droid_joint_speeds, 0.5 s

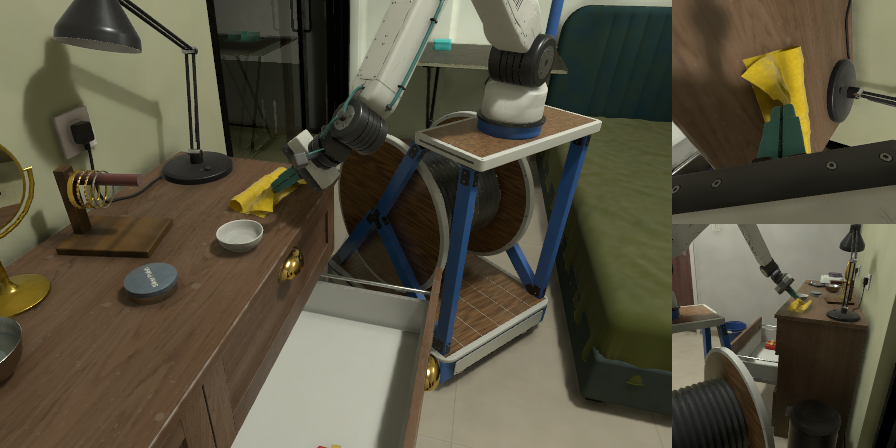R joints 79 43 99 -78 46 38, 219 -740 485, -62 -45 -64, -52 -37 77, 1. Camera 1008 -1122 912, -71 47 -52, 56 83 0

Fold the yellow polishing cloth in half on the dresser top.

[0.04, 0.09, -0.11, 0.22, -0.08, -0.15, 1.00]
